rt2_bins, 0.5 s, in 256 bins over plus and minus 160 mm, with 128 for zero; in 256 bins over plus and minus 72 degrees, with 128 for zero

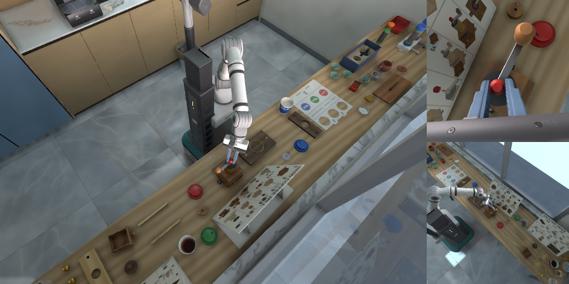R -344 -478 187, -42 -23 -88, -48 88 0, 20. Base. Camera -738 -782 1212, 34 37 -87, 75 -66 1

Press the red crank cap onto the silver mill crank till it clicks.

0 128 128 122 128 128 128 255 128 128 128
